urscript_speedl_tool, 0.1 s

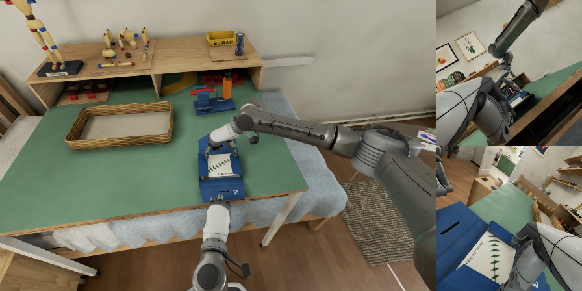R 6 605 474, 0 100 0, -100 0 -4, 66, tips 9 -7 133, 17 103 137, 6 48 80, -11 44 71. L 18 614 279, 6 71 70, -7 70 -71, 0, tips 22 -48 87, 19 -50 134, 6 -47 80, -11 -43 72. Base. Head 0 49. Camera 642, 0 75 66, 100 0 0

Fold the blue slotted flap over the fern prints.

speedl(in_tool([0.000, 0.000, 0.000, 0.00, 0.00, 0.00]), a=5) # right
rq_move(95) # right
set_thumb([0.000, 0.000, 0.000]) # right
set_index([-0.002, 0.011, -0.011]) # right
set_middle([0.000, 0.000, 0.000]) # right
set_ring([0.000, 0.000, 0.000]) # right
speedl(in_tool([-0.033, -0.131, -0.037, 0.17, 0.02, -0.01]), a=5) # left
rq_move(255) # left
set_thumb([0.000, 0.000, 0.000]) # left
set_index([0.005, 0.009, -0.001]) # left
set_middle([0.000, 0.000, 0.000]) # left
set_ring([0.000, 0.000, 0.000]) # left
set_base([0.000, 0.000, 0.00])
set_head([0.00, 0.00])
